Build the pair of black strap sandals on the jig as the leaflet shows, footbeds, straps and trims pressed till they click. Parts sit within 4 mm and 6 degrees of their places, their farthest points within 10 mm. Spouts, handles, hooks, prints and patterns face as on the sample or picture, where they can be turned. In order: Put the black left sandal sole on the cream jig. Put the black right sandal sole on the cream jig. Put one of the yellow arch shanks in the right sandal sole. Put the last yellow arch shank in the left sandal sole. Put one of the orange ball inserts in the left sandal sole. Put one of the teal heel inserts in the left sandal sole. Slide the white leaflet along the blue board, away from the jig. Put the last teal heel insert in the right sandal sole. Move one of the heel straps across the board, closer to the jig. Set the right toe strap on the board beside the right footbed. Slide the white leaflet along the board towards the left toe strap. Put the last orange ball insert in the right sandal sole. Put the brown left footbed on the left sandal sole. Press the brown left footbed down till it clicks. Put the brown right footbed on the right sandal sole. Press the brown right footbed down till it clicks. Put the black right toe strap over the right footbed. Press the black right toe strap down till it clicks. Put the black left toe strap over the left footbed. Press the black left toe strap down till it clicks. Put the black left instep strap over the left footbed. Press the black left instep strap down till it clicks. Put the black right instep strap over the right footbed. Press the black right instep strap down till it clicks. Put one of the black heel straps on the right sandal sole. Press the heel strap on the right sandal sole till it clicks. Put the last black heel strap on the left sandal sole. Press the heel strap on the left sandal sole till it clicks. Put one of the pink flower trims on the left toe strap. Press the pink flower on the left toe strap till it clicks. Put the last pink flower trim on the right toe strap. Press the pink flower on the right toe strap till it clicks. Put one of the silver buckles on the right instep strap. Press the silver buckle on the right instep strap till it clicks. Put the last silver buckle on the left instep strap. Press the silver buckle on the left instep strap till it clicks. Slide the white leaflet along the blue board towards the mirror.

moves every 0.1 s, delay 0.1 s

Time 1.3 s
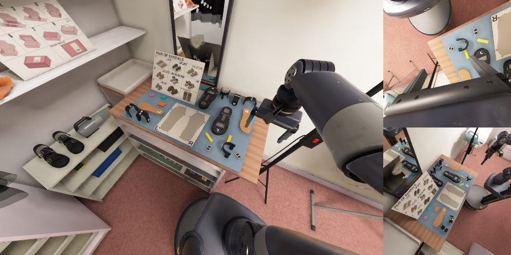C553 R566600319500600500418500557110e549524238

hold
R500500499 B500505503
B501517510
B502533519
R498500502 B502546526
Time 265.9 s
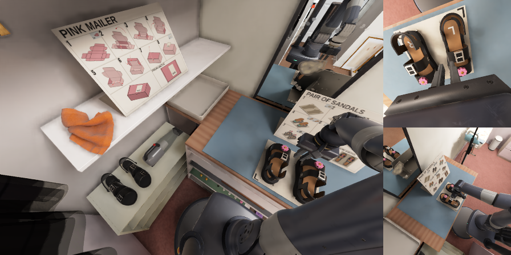C553 R619636310500600500417499556014e571530258

B500466500
B500483500
hold
hold
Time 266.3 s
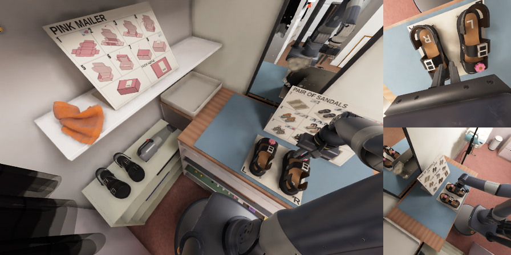C553 R618636310499600501417499556014e571530259

hold
hold
R502491492501503499540
R504483484503507498540
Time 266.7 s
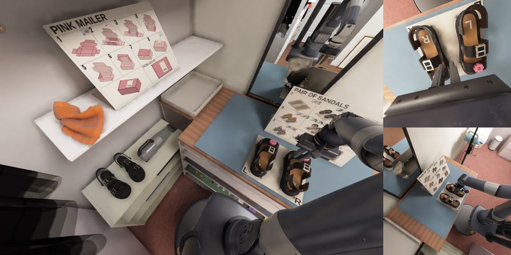C553 R619634309500600501418500558018e570530257

R511480470506515497540
R519482460509523496540
R529485460511527495536
R536489467513528496500
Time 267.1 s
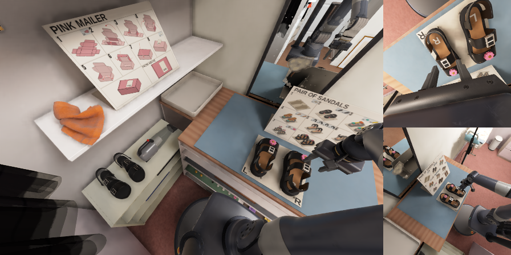C553 R627627295508599513439495579054e564526245

R545493478514529497500
R553495488514529498500
R559497499514527499500
R562499507515525500500
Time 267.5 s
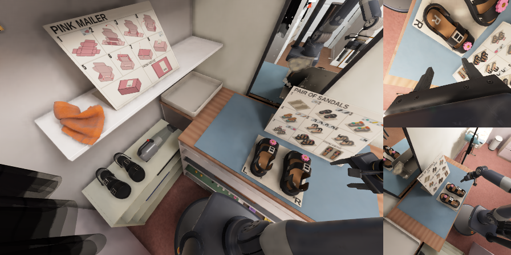C553 R649624289519594528477477594072e571527244

R563501515514523500500
R562502521514521501500
R559503526513518501500
R559504528512517501500
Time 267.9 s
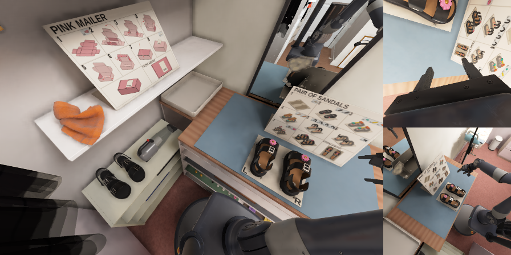C553 R676625297527588539507457590072e589535249

R558505531512515502500
R556506533512514502500
R554508534511513502500
R553509536510512502500
